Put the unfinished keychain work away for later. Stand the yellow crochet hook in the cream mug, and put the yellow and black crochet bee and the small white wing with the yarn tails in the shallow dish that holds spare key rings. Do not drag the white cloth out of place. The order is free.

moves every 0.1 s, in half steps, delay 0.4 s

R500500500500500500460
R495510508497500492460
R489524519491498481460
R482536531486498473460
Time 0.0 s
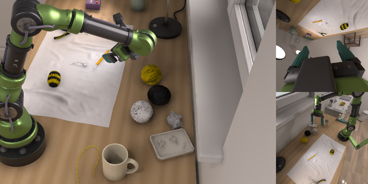C546 R495700495466565567432533434094e442637445

R479544539484496469460
R477548542482494467468
R475550544480494466500
R473552546478492466500
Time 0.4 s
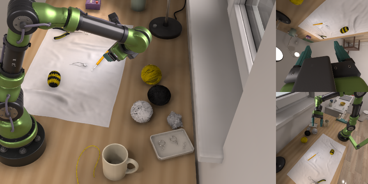C546 R494703497470569565435535433077e439637445

R470554548476490468500
R468558550476488470500
R466560554474488472500
R462564559474486476500
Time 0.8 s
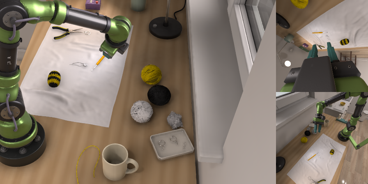C546 R489713506485583554446540425034e431635446

R459566563471482482500
R457570565471480486500
R453572565471480492500
R453570565472480498500
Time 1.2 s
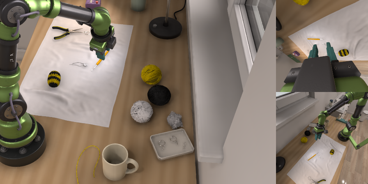C546 R482725517501593538462535415030e430635450

R453566561474480504500
R460556551479482507500
R469542540483486509500
R480526525489492507500
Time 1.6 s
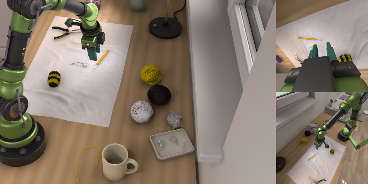C546 R471742532506599515480516403030e436640465

hold
hold
hold
hold
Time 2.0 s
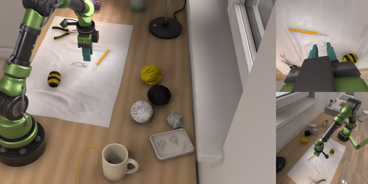C546 R464753542501600500491500400030e441649481

hold
R494528502
R488554501
R488558499
R494544500
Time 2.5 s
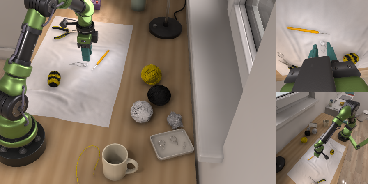C546 R463753543500600500491500400030e442651483

R498524500
R500508500
hold
hold
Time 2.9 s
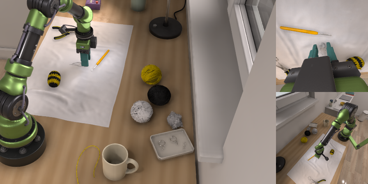C546 R461762543500600500491500400030e443654487

R500500500
R500498500
hold
R500498500500498500490
R500500500500498500486
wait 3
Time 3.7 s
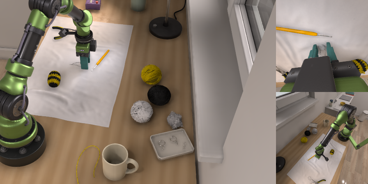C546 R461764543500600500491500400030e443655488

hold
hold
hold
hold
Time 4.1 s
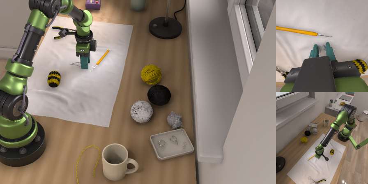C546 R461765543500600500492500400019e443655488

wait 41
R500496500
R500476498
R498454494
R497444492
R496448494
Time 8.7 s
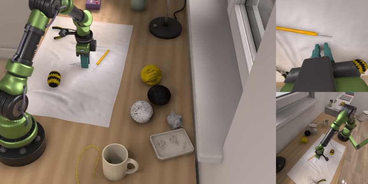C546 R461764543500600500492500400017e443655488

R498468496
R500488500
hold
hold
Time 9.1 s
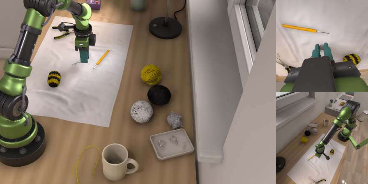C546 R461755542500600500492500400017e441651484

hold
hold
hold
hold
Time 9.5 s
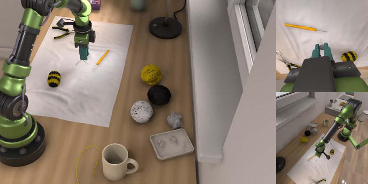C546 R461752542500600500492500400017e440649482

R507466488502500496500
R516430477506500494500
R523412462509498493500
R526414446507498490500
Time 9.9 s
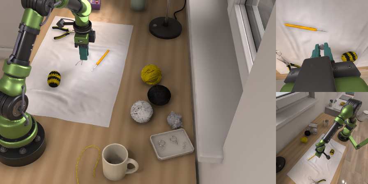C546 R461752542500600500492500400017e440649482

R527426428507498486500
R527442412507498486500
R525464400507498486500
R526482394507498486500
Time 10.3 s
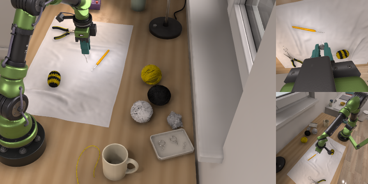C546 R464738536504600505493505400017e436643473

R532492394505496486500
R538494394503496486500
R548496397501498488500
R553498400501498488500
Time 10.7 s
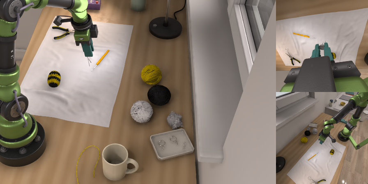C546 R470727516514598511495512401017e426635454

R561498404499498490500
R569498409497498490500
R576500415495498490500
R582502420495498490500
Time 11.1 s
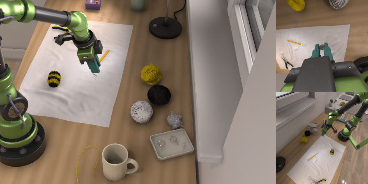C546 R477726497523596514499515401017e416633440

R590502426495500492500
R593502431493500491500
R597504435493498491500
R599506439490498493500
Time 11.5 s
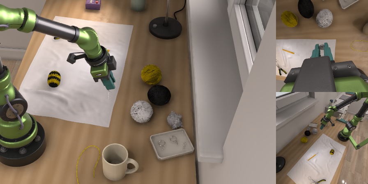C546 R493726475530594513502513401017e415633437

R600508445490500493500
R600512449490500493500
R596524453490498493500
R586540454492498495500
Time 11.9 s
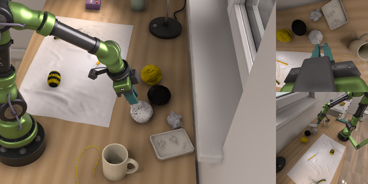C546 R510727462535593510503509400017e425634443

R569560461494500496500
R552576470496500496500
R540582481498498496500
R533580488
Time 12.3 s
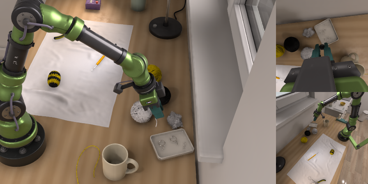C546 R533731449539592503505501400017e442638449

R532572498
R534564502500500498500
R534554504
R528544504
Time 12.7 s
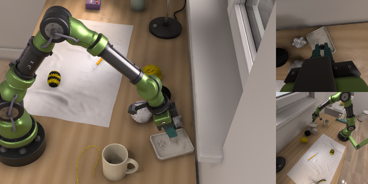C546 R544746443541591501505499400017e458645450

R516524503
hold
R500500500
hold
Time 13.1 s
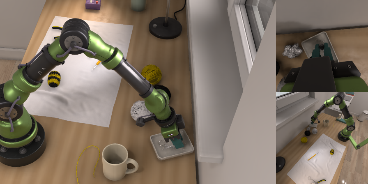C546 R551759443541591501505499400017e469654449

hold
R500500502500500500510
hold
R500500500
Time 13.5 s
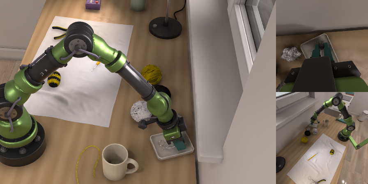C546 R552761443541591501505499400017e472656449

hold
hold
hold
hold
hold
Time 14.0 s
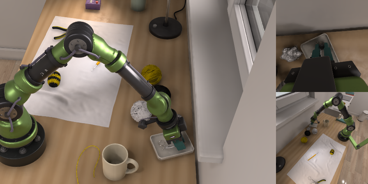C546 R552761443541591501505499400018e472656449

R496462502500498500500
R490426505498494502500
R473408516496486502500
R452414531496478504500
R431430541494472504500
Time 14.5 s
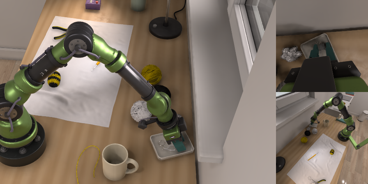C546 R552761443541591501505499400027e472656449

R414452550494466504540
R404472557494464504540
R401486559494464502540
R399496561494464504540
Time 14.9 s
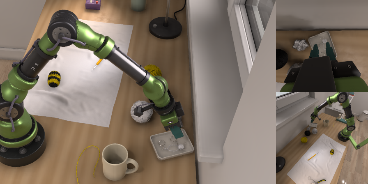C546 R548746445541591502512497401027e460647450

R397502561494462504532
R397504561494462506500
R397506561496462506500
R397508559498462506500
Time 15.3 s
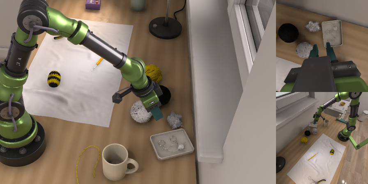C546 R527737458538592508539492408036e443638448

R397510559497462508500
R397512561497462508500
R397512561499462508500
R397514561501462508500
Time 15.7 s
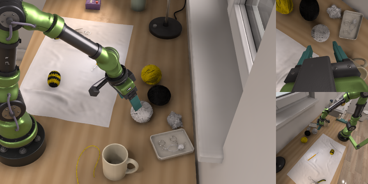C546 R506737471532594514563490423068e429634445

R397514561503460508500
R397516559503460508500
R397518559505460510500
R397518561507462511500
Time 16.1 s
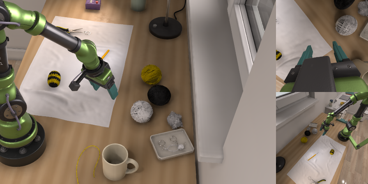C546 R484739483523595520582492443068e420633442

R399518561507462509500
R404520557507464509500
R408518553509466509500
R425514543510472507500
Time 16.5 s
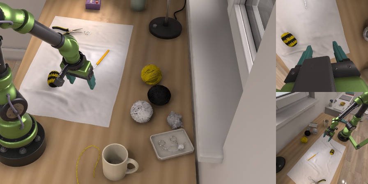C546 R462743496511596527595498469068e417633441

R448510532508480505500
R473506518504490502500
R489502507502496502500
hold
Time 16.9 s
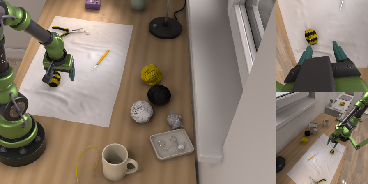C546 R442747508497594533600505495068e419633445

hold
R499518510
R499536518
R497546520
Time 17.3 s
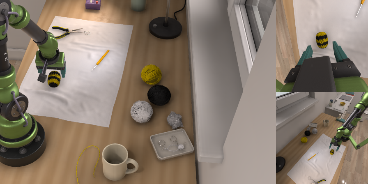C546 R434748512492593536600507505068e420634447

R497546518
R497540514
R499530512
R499516508
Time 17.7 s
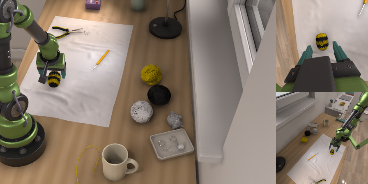C546 R434752514492593536600507505068e423634452

hold
hold
R500498500500500500467
hold
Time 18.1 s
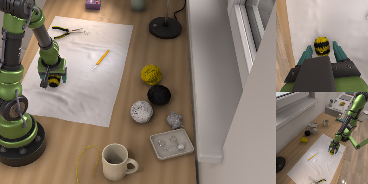C546 R434760516492593536600507505068e432638462

hold
hold
hold
hold
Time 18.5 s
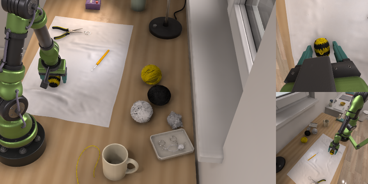C546 R433761517492593536600507505068e433638462

R500500500500500500496
hold
hold
hold
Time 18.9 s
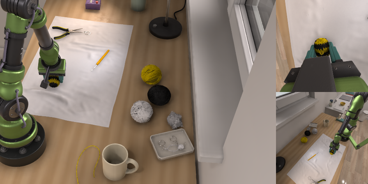C546 R433761517492593536600507505038e433638462

R500476496
R498450494
R496440494
R498448494500500500500
R500468496
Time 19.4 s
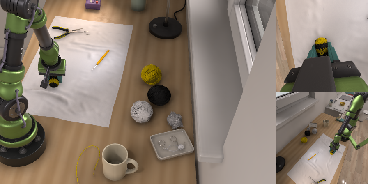C546 R434761517492593536600507505036e433638462

hold
hold
hold
R513470491498506498500
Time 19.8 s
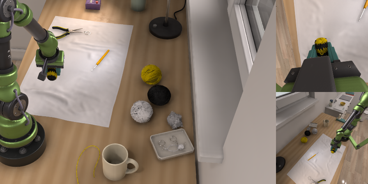C546 R433750516492593536600507505036e422634452

R530440480496514496500
R552430468494520494500
R571438455493526491500
R584454446493530491500
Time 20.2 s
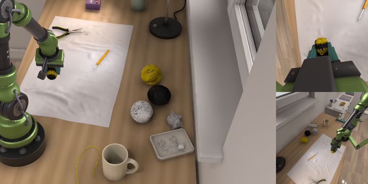C546 R433748515492593536600507505036e421634450

R591472440493530491500
R595486439493530489500
R597494439493532489500
R597496437495532490500
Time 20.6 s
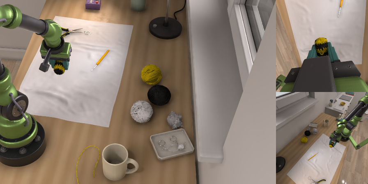C546 R445734508502595533599502489036e414633436

R595496437497530492500
R595498437499530492500
R597500439500530494500
R595500439502530496500
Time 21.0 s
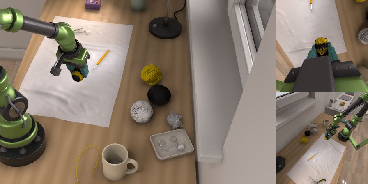C546 R465731495515595526594494467036e411634433

R595500437502530496500
R593502437502530496500
R593502439504528498500
R593504439506528500500
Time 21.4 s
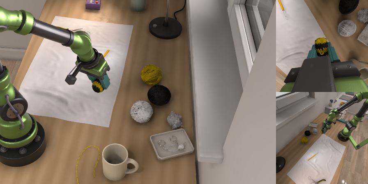C546 R485731482524595522584490447036e414633436

R591506438506528502500
R591508440508528503500
R588514442508526505500
R582530446508526505500
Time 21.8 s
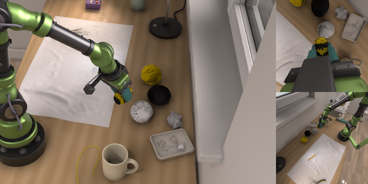C546 R502731470529594519573491432036e423633442

R574546451508524503500
R561560458508522503500
R551572466508520503500
R542578475506516500500
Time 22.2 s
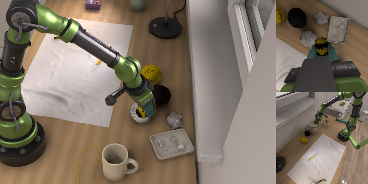C546 R524734456530594518556498417036e439637448

R534578480506514500500
R523566486504510500500
R515550491502508500500
R506528496
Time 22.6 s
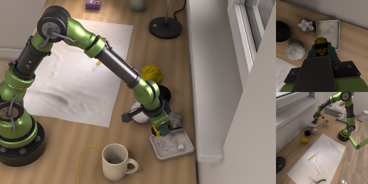C546 R536747447530594518542504409036e457645449

hold
R498502500500500498500
hold
hold
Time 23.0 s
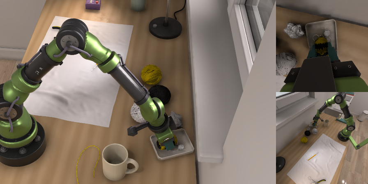C546 R541760444531593519536507407036e468652447

hold
R500502502500500502520
hold
R498502500500500500500
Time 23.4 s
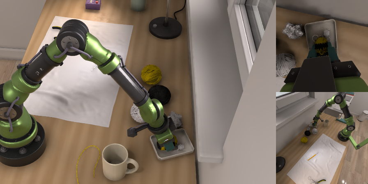C546 R541760444532593519536507407036e468653446

hold
hold
hold
hold
hold
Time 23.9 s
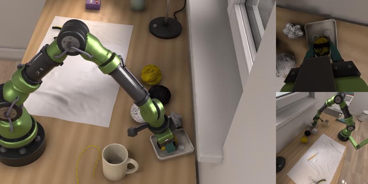C546 R541760444531593519536507407055e468653446

R496462498
R486428499
R463424513494494498500
R438444532492488495500
R417468544492484495500
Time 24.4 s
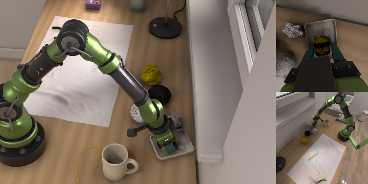C546 R540760444531593519536507407056e468653446

R406488549492482497469
R402498557494482500500
R401500561494480500500
R407502567496480500500
